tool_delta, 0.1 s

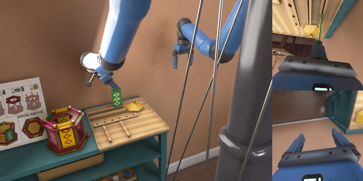R 247 432 1179, 0 100 0, -91 0 -42, 94. L -137 504 1068, 52 82 25, -37 -5 93, 2. Base. Camera 1450, -2 44 90, 100 5 0

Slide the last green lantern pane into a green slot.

R500500500 L493500490500500500498 B500500500
